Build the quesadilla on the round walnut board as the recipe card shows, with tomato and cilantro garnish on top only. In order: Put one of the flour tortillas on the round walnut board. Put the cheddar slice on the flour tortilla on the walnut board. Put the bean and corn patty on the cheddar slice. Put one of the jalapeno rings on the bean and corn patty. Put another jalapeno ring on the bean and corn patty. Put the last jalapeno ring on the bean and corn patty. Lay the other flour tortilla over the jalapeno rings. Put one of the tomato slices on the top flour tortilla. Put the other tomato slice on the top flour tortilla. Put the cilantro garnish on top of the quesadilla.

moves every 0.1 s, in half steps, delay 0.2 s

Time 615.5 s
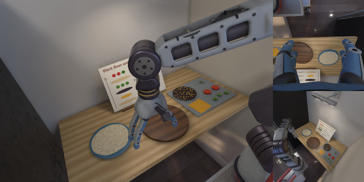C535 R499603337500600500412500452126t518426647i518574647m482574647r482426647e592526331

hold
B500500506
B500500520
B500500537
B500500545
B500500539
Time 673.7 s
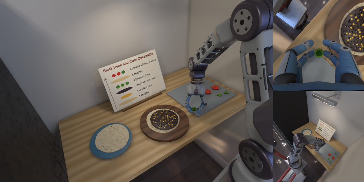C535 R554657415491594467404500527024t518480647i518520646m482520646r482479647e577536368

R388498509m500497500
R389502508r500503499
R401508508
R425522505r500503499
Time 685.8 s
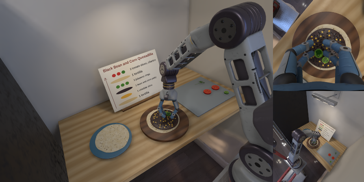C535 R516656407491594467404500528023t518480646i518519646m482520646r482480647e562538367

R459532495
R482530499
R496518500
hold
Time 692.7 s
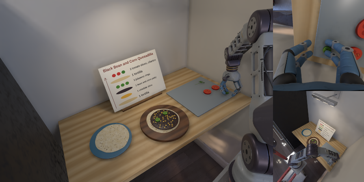C535 R627666454505599486436514576036t518474646i518526647m482526647r482474647e605549389

R489504491500496500500
R476502482500492500500
R464502470500490500500m500502501
R457502466500488500500m500503501
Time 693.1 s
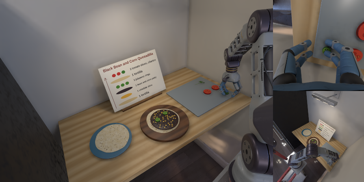C535 R624667452506599487434514574036t518474646i518526647m482524646r482474647e604548388

R450502459499484502500
R443500455497482501500m500504501
R438500451498480499500
R433502448500480500500m500504501
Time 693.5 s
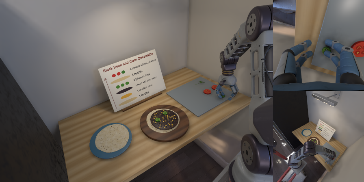C535 R616667446506599487428513568036t518474646i518526647m482524646r482474647e601544384

R430502446499478502500m500504501
R430502446499478502500
R429500443498478499500
R428500445498478499500
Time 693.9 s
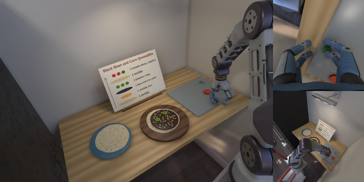C535 R603667435508599488419514557036t518474646i518526647m482525646r482474647e594539377

R430502446497480501500
R433502448499480502500m500503501
R437500450499480502500
R439502453500482500500
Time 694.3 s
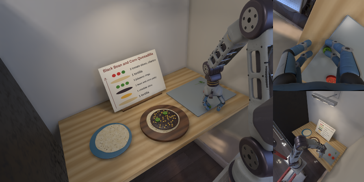C535 R587667423510599490411514543036t518474646i518526647m482526646r482474647e586535368

R447502460498484499500
R451502465497486501500
R461502471499488502500
R469500478499490502500
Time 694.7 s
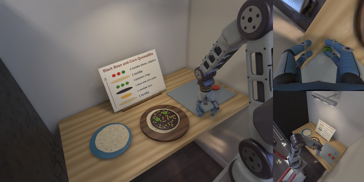C535 R577667416512599491407514533036t518474646i518526647m482527647r482474647e582533363

R482500487m500502501
hold
R500492500495500504500
R498486503488502509500
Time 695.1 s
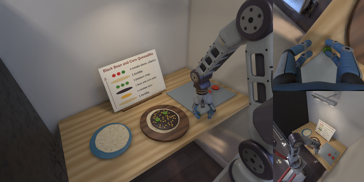C535 R571667412512599491405514528036t518474646i518526647m482527647r482474647e580532360

R478488510481502517500m500501501
R459500515474502522500m500499500
R467518513472502525500m500498499
R488532509473502523500
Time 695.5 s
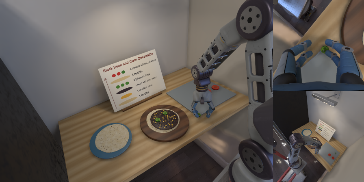C535 R567665413502598479404507527036t518474646i518526647m482528648r482474647e581534365

R502526504484502516500
R502512501
hold
hold
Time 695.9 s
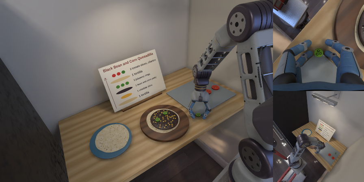C535 R565669414490594467404500528036t518474646i518526647m482526647r482474647e581538375

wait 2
Rt500503500i500496500m500496500r500504500
R498500499498500499500t500504500i500494500m500495500r500506500
Rt500504500m500495500
Rt500501500i500498499m500499499r500502499
Rt500502500i500496499m500496499r500504499
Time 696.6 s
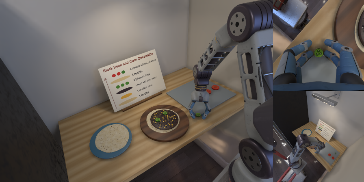C535 R565669414490594467404500528031t518476646i518523647m482524647r482477647e581538375

Rt500501500i500499500m500499500r500501500
Ri500498500m500499500r500502500
Rt500502499i500497499m500497499r500504499
Rt500501500i500501500m500499500r500501500
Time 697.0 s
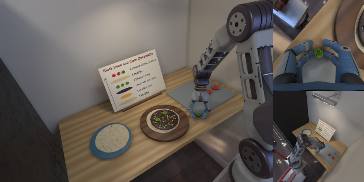C535 R565669414491594467404500528024t518479646i518519646m482521646r482479647e581539375

Rt500501500i500497499m500497499r500504499
Rr500503499
Rt500501500r500504499
Rt500500501i500503501m500499500r500499500
Rr500499500
R500498500m500498501
R500492500r500501500
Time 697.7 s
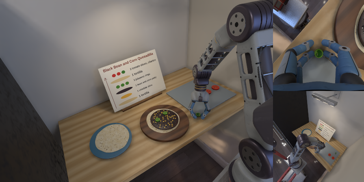C535 R565669414491594467404500528022t518480647i518518646m482521646r482479647e581539375

R500484500
R500476500m500498500
R500466500r500502500
R500456500m500498499
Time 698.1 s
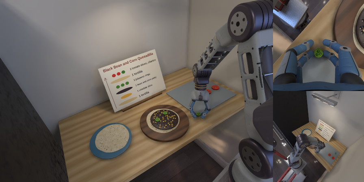C535 R565667414491594467404500528023t518480647i518519647m482520647r482479647e582538374

R500460500r500503500
R500478500m500498499
Rr500503499
hold
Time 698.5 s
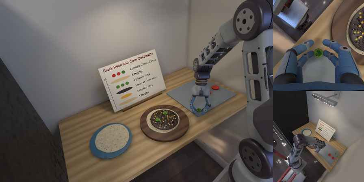C535 R565659413491594467404500528023t518480647i518519647m482520647r482479647e582535368

hold
R467494490
R433486480m500497499
R409484473
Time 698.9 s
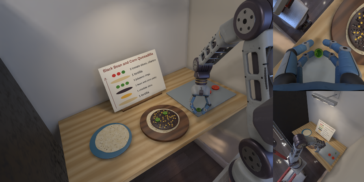C535 R563659413490594467404500528023t518480647i518519647m482520647r482480647e582535367

R407488474
R400492470r500503499
R398496469
R400500470
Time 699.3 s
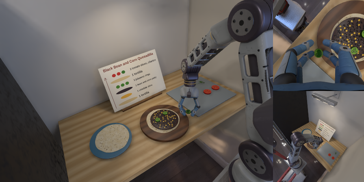C535 R547657408491594467404501528023t518480647i518519647m482520647r482480647e577534364

R405506473
R427520479
R453532485
R481532493
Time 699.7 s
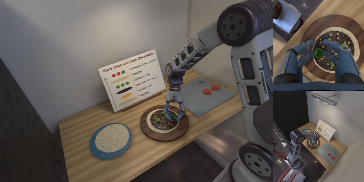C535 R526657403491594467404500528023t518480647i518519647m482520647r482480647e569535363

R492522498
R500512500
hold
hold
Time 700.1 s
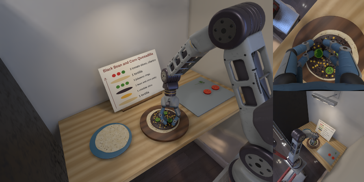C535 R522663401491594467404500528023t518480647i518519647m482520647r482480647e564537366

hold
Rt500497500i500503500m500501499r500499499
Ri500504500
Ri500503500m500502499r500498499
hold
Rm500502500r500499500
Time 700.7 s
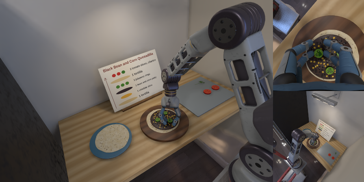C535 R522663401490594467404500528029t518477647i518522647m482521646r482479646e564537366

Rm500501501r500499501
Rr500499501
R500498500
R500490500
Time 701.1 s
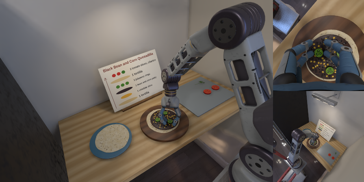C535 R522663401490594467404500528030t518477647i518523647m482523646r482477646e564537366

R499474502
R493454500502496501500
R482434499504492500500
R456436496507484500500
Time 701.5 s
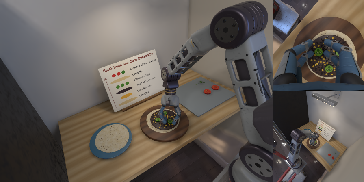C535 R522659402490594467404500528030t518477647i518523647m482523647r482477647e565537365

R422460494511474502500
R397486491515468502500
R388496491515466502500
R386498490515466502500
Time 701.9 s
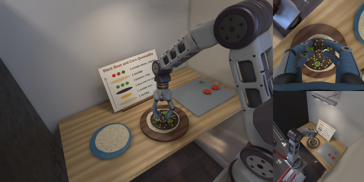C535 R511649401494596472401498514030t518477647i518523647m482523647r482477647e564535359

R386500490514464504500
R386498490516464505500
R388498491516466505500
R388498491517466503500
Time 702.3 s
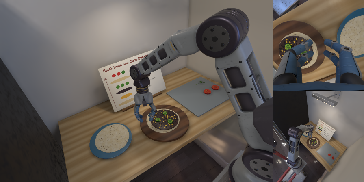C535 R488648399499598482401497489030t518477647i518523647m482523647r482477647e552539359

R388498491517466503500
R395500490514468504500
R408500491512472503500
R428500493510478503500
